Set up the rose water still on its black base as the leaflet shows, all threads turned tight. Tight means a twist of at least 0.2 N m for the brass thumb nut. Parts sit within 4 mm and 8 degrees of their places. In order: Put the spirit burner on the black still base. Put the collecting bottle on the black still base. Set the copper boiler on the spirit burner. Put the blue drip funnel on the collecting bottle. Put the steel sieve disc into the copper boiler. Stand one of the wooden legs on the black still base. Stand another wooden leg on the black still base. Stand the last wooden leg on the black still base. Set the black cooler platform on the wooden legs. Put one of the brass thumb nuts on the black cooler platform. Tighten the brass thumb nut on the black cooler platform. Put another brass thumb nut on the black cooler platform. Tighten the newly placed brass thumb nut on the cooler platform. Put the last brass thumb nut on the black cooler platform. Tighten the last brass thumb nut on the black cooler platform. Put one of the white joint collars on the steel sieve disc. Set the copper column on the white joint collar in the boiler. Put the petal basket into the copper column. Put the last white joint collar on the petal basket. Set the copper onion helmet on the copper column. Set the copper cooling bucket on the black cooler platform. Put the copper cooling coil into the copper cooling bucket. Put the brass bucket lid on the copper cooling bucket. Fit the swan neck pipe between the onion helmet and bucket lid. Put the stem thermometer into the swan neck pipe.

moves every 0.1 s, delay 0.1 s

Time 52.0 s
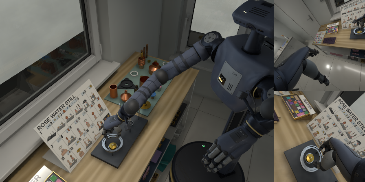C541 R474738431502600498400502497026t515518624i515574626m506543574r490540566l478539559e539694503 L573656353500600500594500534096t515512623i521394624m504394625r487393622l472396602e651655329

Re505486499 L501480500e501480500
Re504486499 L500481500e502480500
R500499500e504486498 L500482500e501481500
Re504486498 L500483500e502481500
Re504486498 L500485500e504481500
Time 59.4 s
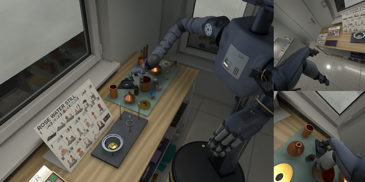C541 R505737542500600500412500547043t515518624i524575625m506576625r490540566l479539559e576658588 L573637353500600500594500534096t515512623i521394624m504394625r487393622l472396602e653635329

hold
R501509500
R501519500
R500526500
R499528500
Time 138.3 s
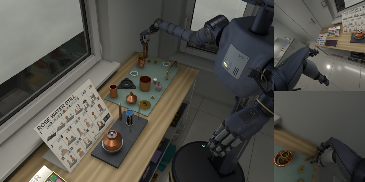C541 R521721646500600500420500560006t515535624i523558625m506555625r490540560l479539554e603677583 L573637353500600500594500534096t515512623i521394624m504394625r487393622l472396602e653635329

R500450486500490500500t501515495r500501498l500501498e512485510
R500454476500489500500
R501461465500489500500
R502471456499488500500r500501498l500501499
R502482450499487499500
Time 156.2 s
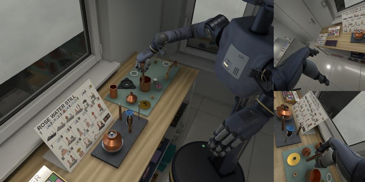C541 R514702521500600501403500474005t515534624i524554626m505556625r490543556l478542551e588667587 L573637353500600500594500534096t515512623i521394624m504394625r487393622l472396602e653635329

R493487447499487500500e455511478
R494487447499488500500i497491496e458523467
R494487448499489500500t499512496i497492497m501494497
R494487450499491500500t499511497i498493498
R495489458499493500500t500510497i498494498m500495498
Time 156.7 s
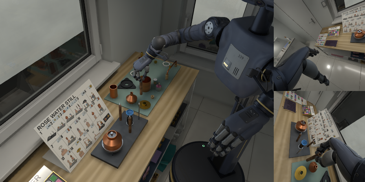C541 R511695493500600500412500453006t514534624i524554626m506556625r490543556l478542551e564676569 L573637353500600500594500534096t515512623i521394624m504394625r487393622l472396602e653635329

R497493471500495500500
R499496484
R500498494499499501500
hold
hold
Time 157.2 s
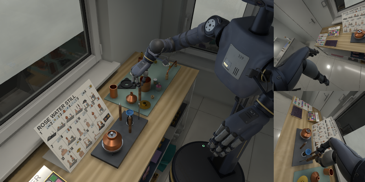C541 R509693481500600500415500447006t514534624i523554626m506556625r490543556l478542551e559679562 L573637353500600500594500534096t515512623i521394624m504394625r487393622l472396602e653635329

hold
R500501500
R500503500499500500500
R500504500498500500500
R499504500498500500500
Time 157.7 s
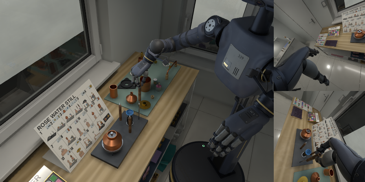C541 R509694481500600499415499447006t514534624i523554626m506556625r490543556l478542551e560679562 L573637353500600500594500534096t515512623i521394624m504394625r487393622l472396602e653635329

R500505500
R500505500499500500500
R500505500
R500504500499501500500
R500504500
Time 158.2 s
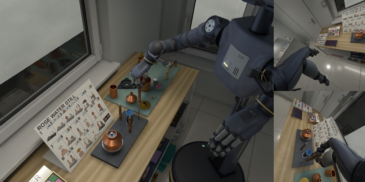C541 R509696481500600497415498447006t514534624i523554626m506556625r490543556l478542551e562680563 L573637353500600500594500534096t515512623i521394624m504394625r487393622l472396602e653635329

R500504500
R500505500
R500505500
R500504500
hold
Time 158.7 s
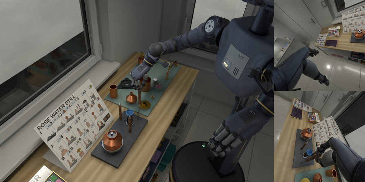C541 R509699481500600496415498448006t514534624i523554626m506556625r490543556l478542551e563681564 L573637353500600500594500534096t515512623i521394624m504394625r487393622l472396602e653635329

hold
hold
R501508500
R501519500
R500527500
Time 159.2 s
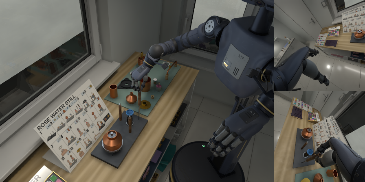C541 R509703481500600496415498448006t514534624i523554626m506556625r490543556l478542551e565682564 L573637353500600500594500534096t515512623i521394624m504394625r487393622l472396602e653635329

R500532500
R500534500
R500535500
R500535500
R500534501
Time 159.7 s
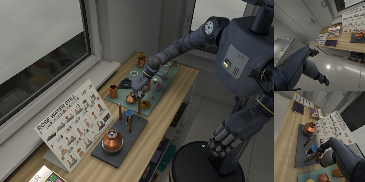C541 R509722481500600496415498448006t514533624i523554626m506556625r490543556l478542551e572687564 L573637353500600500594500534096t515512623i521394624m504394625r487393622l472396602e653635329

R500528501
R500521500
R500515500
R500509500
R500504500
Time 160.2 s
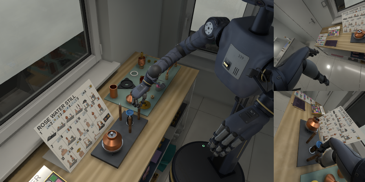C541 R509733481500600496415498448006t514533624i523554626m506556625r490543556l478542551e575689563 L573637353500600500594500534096t515512623i521394624m504394625r487393622l472396602e653635329

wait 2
Rt501506499i500497499m500497499
Rt500499500i500499500m500499500
Rt500499500i500502500m500502500
Rt500498500i500503500m500503500
Rt500497500i500504500m500504500
Rt500493500i500511500m500509500r500499502l500499501
Rt501485500i500519500m500516500r501496504l501497503
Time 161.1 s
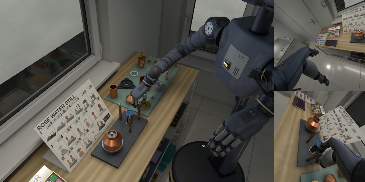C541 R509733481500600496415498448015t514529624i524558626m506560626r490543556l478542551e575689563 L573637353500600500594500534096t515512623i521394624m504394625r487393622l472396602e653635329

Rt501479500i500522500m500522500r500499505l500499504
Rt501476500i500525500m500524500r500499503l501499503
Rt500477500i500525500m500525500r500500502l501500505
Rt500479498i500520499m500522499r500500502
Rt500488498r500500502l500500504
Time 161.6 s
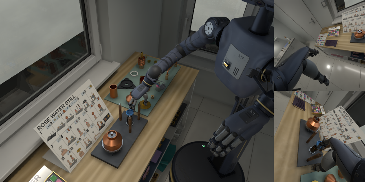C541 R509733481500600496415498448085t515496625i524596626m506596626r490540561l479539557e575689563 L573637353500600500594500534096t515512623i521394624m504394625r487393622l472396602e653635329

Ri500506499r500500502l500500502
Rr500500502
Rr500500502
Rr500500502
R499496501
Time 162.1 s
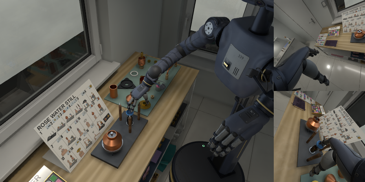C541 R509733481500600496415498448096t515488623i524603625m506605625r490541565l479539560e575689563 L573637353500600500594500534096t515512623i521394624m504394625r487393622l472396602e653635329

R499488502500501500500
R498484510500505500500
R495486523501510500500
R493491533500514500500
R491496538500517500500
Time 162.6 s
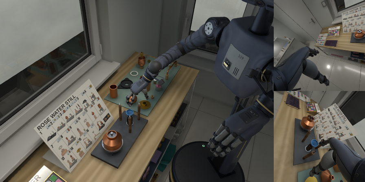C541 R507726490499600497408498460096t515488623i524603625m506605625r490541566l479539560e577686567 L573637353500600500594500534096t515512623i521394624m504394625r487393622l472396602e653635329

R491500538501518500500
R491503536501519500500
R492505533501519500500
R492506531501518500500
R492507530501518500500
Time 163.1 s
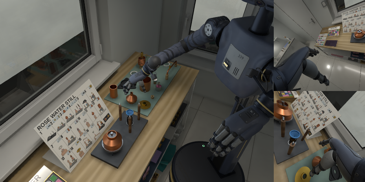C541 R502728510498600498400498494096t515488623i524603625m506605625r490541566l479539560e583685571 L573637353500600500594500534096t515512623i521394624m504394625r487393622l472396602e653635329

R493508530500519499500
R493509529500519499500
R493510528501518500500
R493511528501518500500
R493512529501519500500e501504495
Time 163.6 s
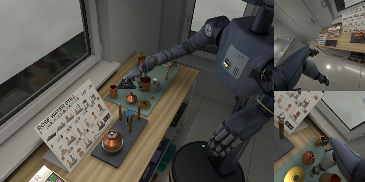C541 R498733526499600499404499530096t515488623i524603625m506605625r490541566l479539560e587689569 L573637353500600500594500534096t515512623i521394624m504394625r487393622l472396602e653635329

R492512529501519500500e500505494
R492512529501518500500e499506492
R492513530500518500500
R491513531500519499500
R491513533501519499500
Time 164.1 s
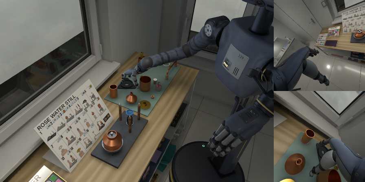C541 R494740543499600499421500561096t515488623i524603625m506605625r490541566l479539560e587692565 L573637353500600500594500534096t515512623i521394624m504394625r487393622l472396602e653635329

R491514535501518500500
R490516538500518500500
R489517539500517500500
R490514535501513500500
R493510526501509500500e491497500
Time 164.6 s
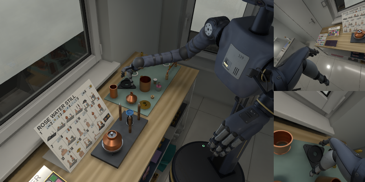C541 R489749563500600500444500583096t515488623i524603625m506605625r490541566l479539560e582693561 L573637353500600500594500534096t515512623i521394624m504394625r487393622l472396602e653635329

R496506516501505500500
hold
hold
hold
hold
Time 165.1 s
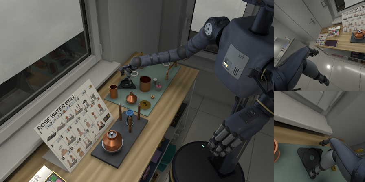C541 R488750567500600500448500585096t515488623i524603625m506605625r490541566l479539560e580692561 L573637353500600500594500534096t515512623i521394624m504394625r487393622l472396602e653635329

R500507500
R500514500
R500518500
R500518500
R501515500
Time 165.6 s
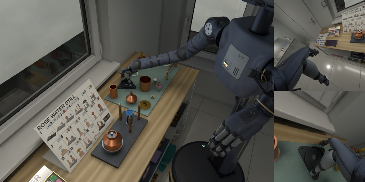C541 R488758567500600500448500585096t515488623i524603625m506605625r490541566l479539560e580694559 L573637353500600500594500534096t515512623i521394624m504394625r487393622l472396602e653635329

R500511500
R500505500
R500501500
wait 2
Rt500504501i500496500m500494500
Ri500496500
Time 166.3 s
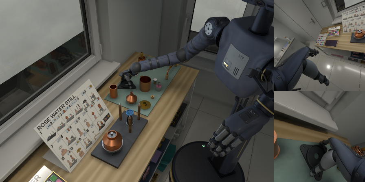C541 R488761567500600501448500585096t515488623i524603625m506605625r490541566l479539560e579694558 L573637353500600500594500534096t515512623i521394624m504394625r487393622l472396602e653635329

Rt500505501i500498500m500499501
Rt500507501
Rt500503501i500507498m500498500
Rt500511502i500502500m500491500r500500499l500500499
Rt500522503i500496501m500487500r500500497l500500497
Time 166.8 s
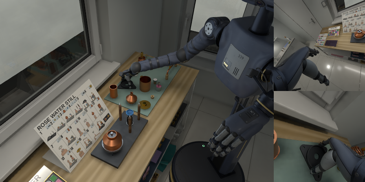C541 R488760567500600501448499585091t515494625i523600626m506601625r490541566l479539559e579694558 L573637353500600500594500534096t515512623i521394624m504394625r487393622l472396602e653635329

R500501500499501500500t501529502i500490502m500485500l501500497
R500496501499500500500m500486500r500500497
R500488501500499500500m499485500r500500497l501501498
R500476499500497500500i499491502m499484500l500500498
R501464496500494500500t500523501r500500497l500500498
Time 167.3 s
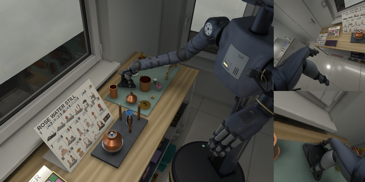C541 R488755567500600500446500584084t516499626i523597627m506600626r490540561l479540555e580693560 L572637353500600500594500534096t515512623i521394624m504394625r487393622l472396602e653635329

R502456490500491500500l500500498e506488519
R502454483500488500500r500501497l500501498e504487519
R502459474500487500500e502490513
R504467464500486500500l500501498e500495506
R504475456500485500500r499501498e497498501
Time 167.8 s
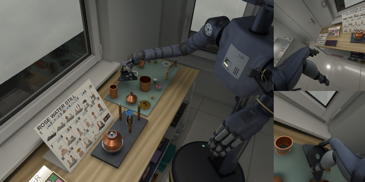C541 R489733555499600500429499571084t516499626i523597627m506599626r490541557l479541552e583688568 L573637353500600500594500534096t515512623i521394624m504394625r487393622l472396602e653635329

R505482453500484499500
R505485452500484499500
R505486451499484500500
R505485451499483500500
R506486451499483500500
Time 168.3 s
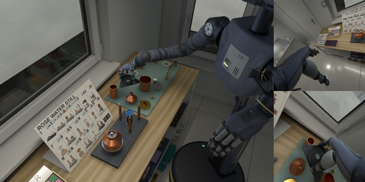C541 R492724528500600500411500545084t516499626i523597627m506599626r490542556l478541551e579690564 L573637353500600500594500534096t515512623i521394624m504394625r487393622l472396602e653635329

R505486451499484500500
R504487451500484500500e483502486
R504488450500485500500t499523501i500492502r500501500l500501500e482502483
R504490450500486500500
R504491450500486500500
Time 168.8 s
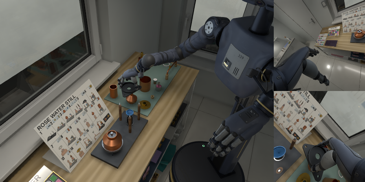C541 R494717501499600501402499517084t515499626i523597627m506599626r490542556l478542551e570692555 L573637353500600500594500534096t515512623i521394624m504394625r487393622l472396602e654635329

R504492450499487499500
R503495451499489499500
R502500454500491500500
R502505464500493500500
R501509478499496500500
